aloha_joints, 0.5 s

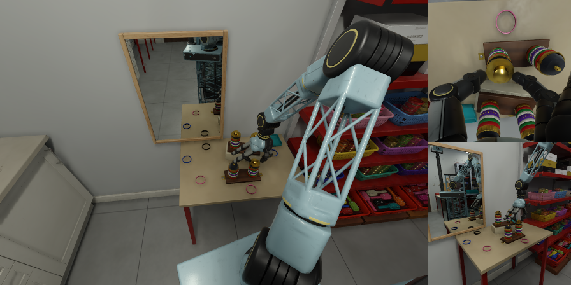R joints 52 40 27 117 -28 31 -76, 565 -273 152, 1 5 -100, 33 94 5, 48, tips 0 -37 175, 30 125 157, 0 34 178, -30 125 157. Torso joints 543. Base. Camera 16 175 956, 66 -24 -71, -34 -94 0
[0.905, 0.693, 0.477, 2.034, -0.493, 0.545, -1.325, 0.31, 0.000, -0.037, 0.175, 0.030, 0.125, 0.157, 0.000, 0.034, 0.178, -0.030, 0.125, 0.157, 0.543, 0.000, 0.000, 0.000]

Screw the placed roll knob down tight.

[1.068, 0.788, 0.719, 2.008, -0.768, 0.701, -2.160, 0.31, 0.000, -0.036, 0.175, 0.030, 0.124, 0.157, 0.000, 0.034, 0.178, -0.030, 0.125, 0.157, 0.543, 0.000, 0.000, 0.000]
